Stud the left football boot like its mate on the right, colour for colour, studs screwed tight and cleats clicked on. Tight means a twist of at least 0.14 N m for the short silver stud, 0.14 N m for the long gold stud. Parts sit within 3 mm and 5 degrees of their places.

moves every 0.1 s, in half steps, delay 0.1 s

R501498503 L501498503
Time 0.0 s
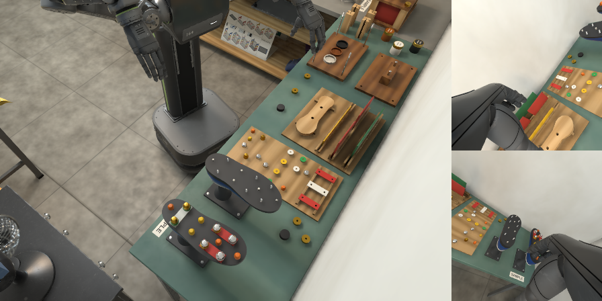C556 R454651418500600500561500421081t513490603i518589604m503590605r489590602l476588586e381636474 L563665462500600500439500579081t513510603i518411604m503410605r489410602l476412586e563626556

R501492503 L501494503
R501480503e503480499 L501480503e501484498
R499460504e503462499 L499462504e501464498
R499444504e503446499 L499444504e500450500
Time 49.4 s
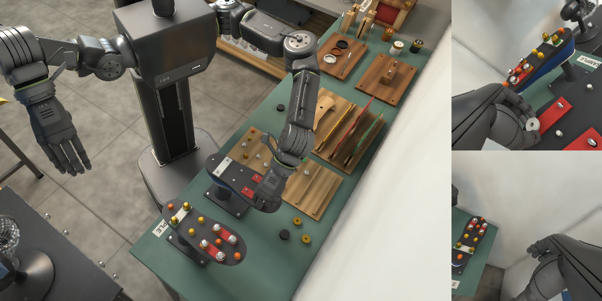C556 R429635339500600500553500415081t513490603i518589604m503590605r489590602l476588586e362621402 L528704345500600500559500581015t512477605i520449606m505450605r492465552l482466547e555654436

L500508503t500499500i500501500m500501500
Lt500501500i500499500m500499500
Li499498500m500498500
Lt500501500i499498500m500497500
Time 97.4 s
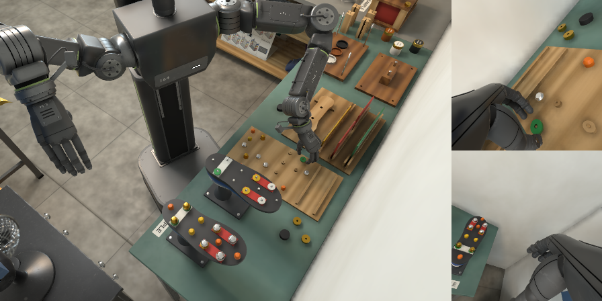C556 R429635339500600500553500415081t513490603i518589604m503590605r489590602l476588586e362620402 L574746406500600500433500574031t512482605i520439605m505439605r492466556l482468550e581666487

L500512503
hold
hold
Lt500495500i500505500m500505500
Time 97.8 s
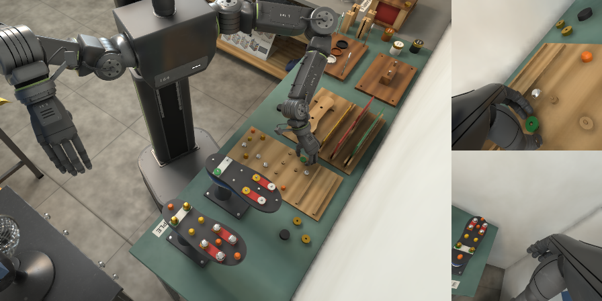C556 R429635339500600500553500415081t513490603i518589604m503590605r489590602l476588586e362620402 L574748407500600500433500574031t512482605i520439605m505439605r492466556l482468550e581668487

hold
Lt500495500i500505500m500505500
Lt500495500i500505500m500505500
Lt500496500i500505500m500505500
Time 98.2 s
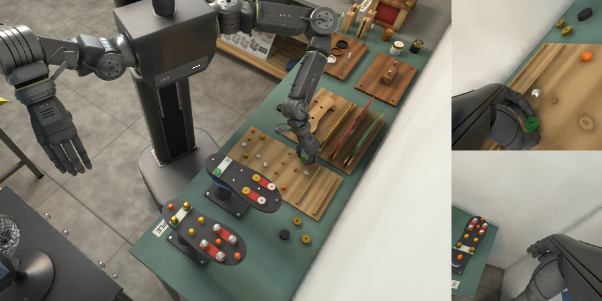C556 R429635339500600500553500415081t513490603i518589604m503590605r489590602l476588586e362620402 L574748407500600500433500574021t512478605i520444605m505444605r492466556l482468550e581668487

Lt500495500i500505500m500505500
Lt500500499i499500500m500506500
Lt501495499i499502499m500502499
Lt501494498r500500498l500499499
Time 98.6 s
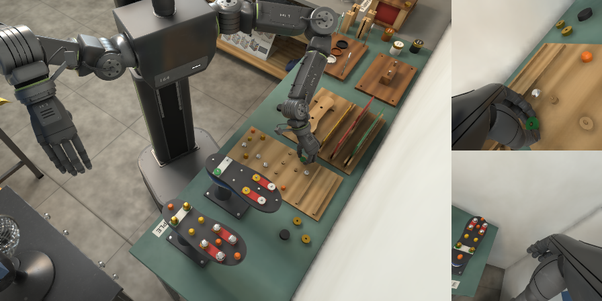C556 R429635339500600500553500415081t513490603i518589604m503590605r489590602l476588586e362620402 L574748407500600500433500574016t512476605i520447606m505448606r492466556l482468550e581668487

Lm500500499l500499498
Lt500495499r500500498
Lm500502499r500500498
hold
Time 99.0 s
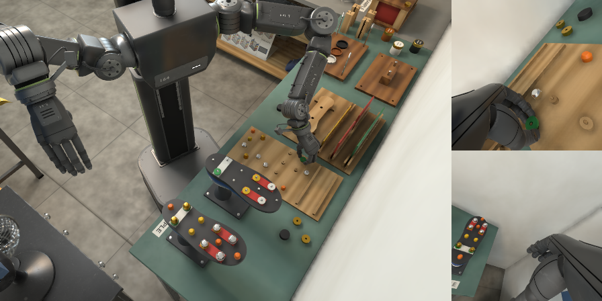C556 R429635339500600500553500415081t513490603i518589604m503590605r489590602l476588586e362620402 L574748407500600500433500574016t513475604i520446605m505447606r492466554l482467548e581668487

hold
hold
hold
L499500498
hold
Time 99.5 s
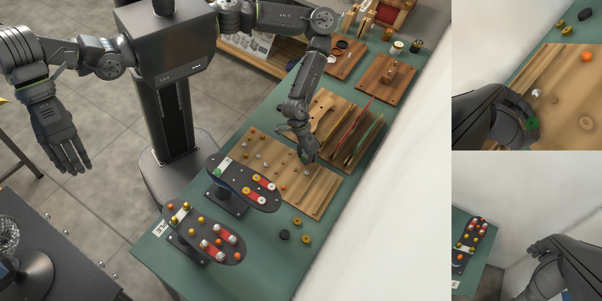C556 R429635339500600500553500415081t513490603i518589604m503590605r489590602l476588586e362620402 L574748407500600500433500574016t512475605i520446605m505448605r492466552l482467548e581668487

hold
L498498501
hold
hold
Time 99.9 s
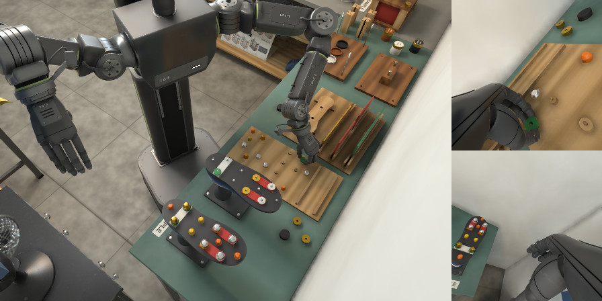C556 R429635339500600500553500415081t513490603i518589604m503590605r489590602l476588586e362620402 L574748406500600500433500574016t512475605i520446605m505448605r492466552l482467548e581668487

L497478500
L492454499
L478426493
L463406487e498462494
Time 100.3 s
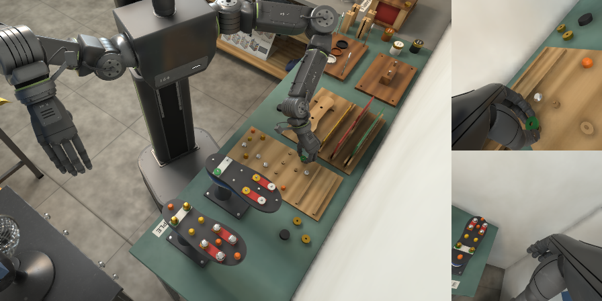C556 R429635339500600500553500415081t513490603i518589604m503590605r489590602l476588586e362620402 L573744406500600500433500574016t512475605i520446605m505448605r492466552l482467548e581667487

L442398479e497454479
L425398472500498500500
L413402467
L409406465e485450434
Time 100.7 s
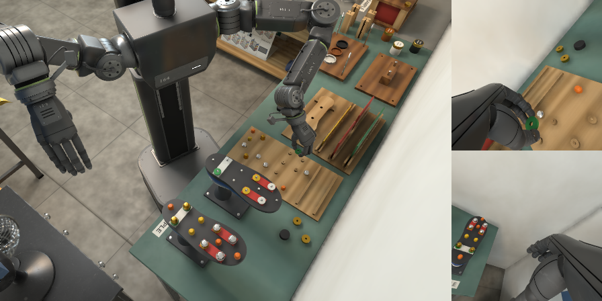C556 R429635339500600500553500415081t513490603i518589604m503590605r489590602l476588586e362620402 L564728402500600499433501574016t512475605i520446605m505448605r492466552l482467548e581660485

L406406465e476428426
L406406465e461402418
L406406465502498499500e446382417
L406408465e429370421
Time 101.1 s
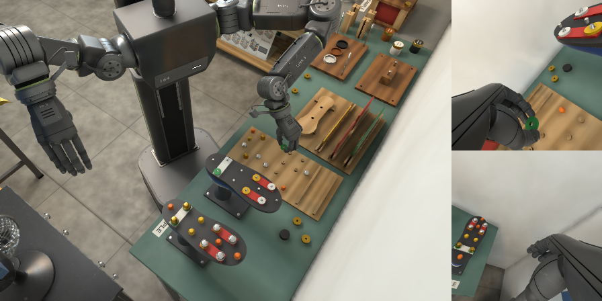C556 R429635339500600500553500415081t513490603i518589604m503590605r489590602l476588586e362620402 L548712396500600499432501574016t512475605i520446605m505448605r492466552l482467548e577649474

L403414465e416372427
L399422463501498502500e404382432
L392440458e397406427
L385460456e394428423
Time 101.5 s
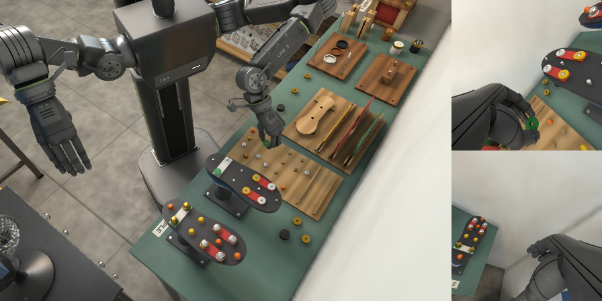C556 R429635339500600500553500415081t513490603i518589604m503590605r489590602l476588586e362620402 L532698389500600500431500573016t512475605i520446605m505448605r492466552l482467548e564628461

L385482456500498500500e392450421
L392500458e403474425
L410514467e424496434
L431524475e444510445
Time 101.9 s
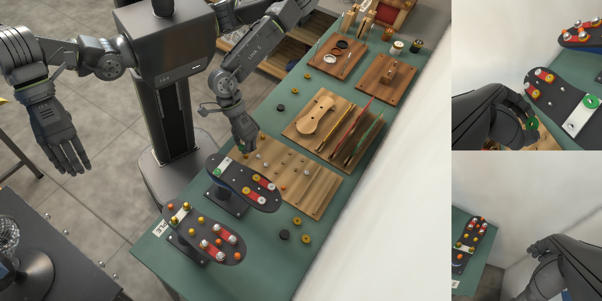C556 R429635339500600500553500415081t513490603i518589604m503590605r489590602l476588586e362620402 L513695381501600501431500572016t512475605i520446605m505448605r492466552l482467548e547618448

L454532484498500501500e462516456
L471538491
L486528496
hold
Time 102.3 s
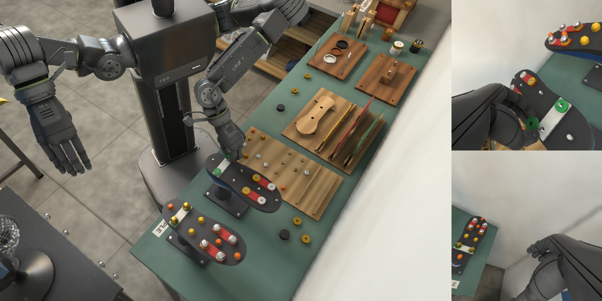C556 R429635339500600500553500415081t513490603i518589604m503590605r489590602l476588586e362620402 L505701378500600500430500572016t512475605i520446605m505448605r492466552l482467548e539620440

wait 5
L501500504
hold
hold
hold
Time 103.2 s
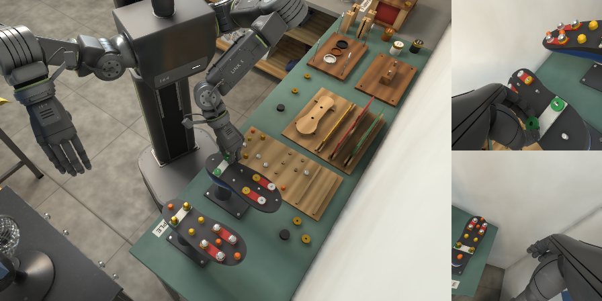C556 R429635339500600500553500415081t513490603i518589604m503590605r489590602l476588586e362620402 L505702378500600500431500572016t512475605i520446605m505448605r492466552l482467548e538621439

L502502506
L504506507
L504510507
L502512506
L501514504
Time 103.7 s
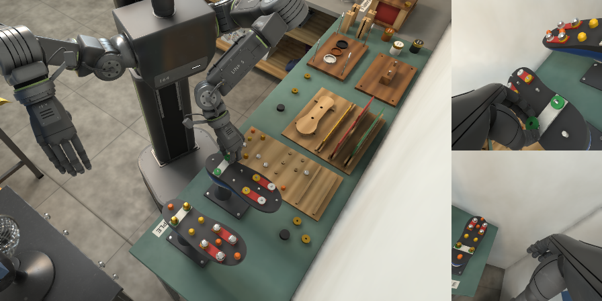C556 R429635339500600500553500415081t513490603i518589604m503590605r489590602l476588586e362620402 L505703379500600500431500572016t512475605i520446605m505448605r492466552l482467548e539621439

L500514503t501496499m500501499r500499499l500500499
Lt500499500i500501500m500501500r500499500l500500499
Lt500501500i500499500m500499500r500501500l500500501
Lt500501500i500498500r500501501l500500501
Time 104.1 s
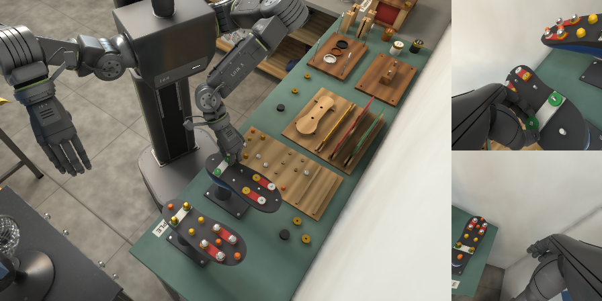C556 R429635339500600500553500415081t513490603i518589604m503590605r489590602l476588586e362620402 L505705379500600500431500572016t512476605i520446605m505448605r492466552l482467547e539622438

Lt500502500i500498500m500497501
Lt500502500i500497500m500496501
Lt500504500i500495500m500492501
Li500497500m500491501r500500501l500500501
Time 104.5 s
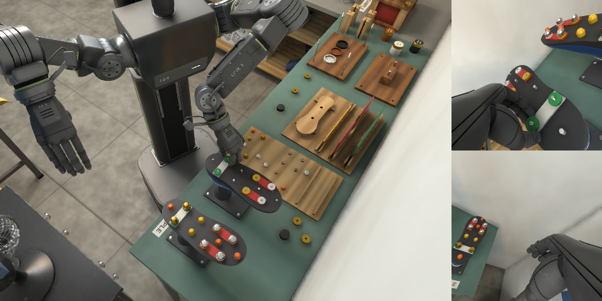C556 R429635339500600500553500415081t513490603i518589604m503590605r489590602l476588586e362620402 L505705379500600500431500572020t512478605i520444605m505447605r492467553l482467548e539622438

Li500498500m500495500r500500502
Lm500499500
Lm500501500r500500502l501501501
hold
hold
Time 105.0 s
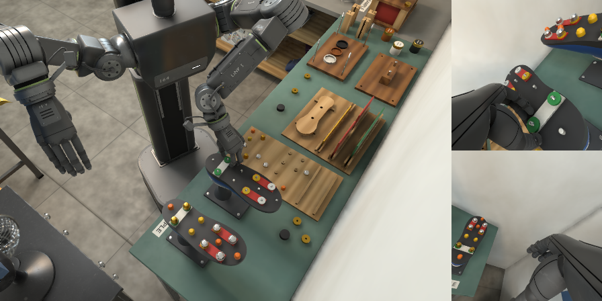C556 R429635339500600500553500415081t513490603i518589604m503590605r489590602l476588586e362620402 L505706379500600500431500572028t512481605i520440605m505440605r492467555l482467549e539622438

L500486503
L500472503t501500500
L500456503
L501448504
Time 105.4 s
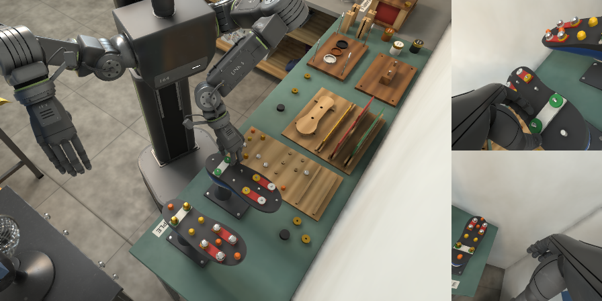C556 R429635339500600500553500415081t513490603i518589604m503590605r489590602l476588586e362620402 L505703379500600500431500572028t512481605i520440605m505440605r492467555l482468550e539622439

L503450503
L503458503
L500474503
Le494490505
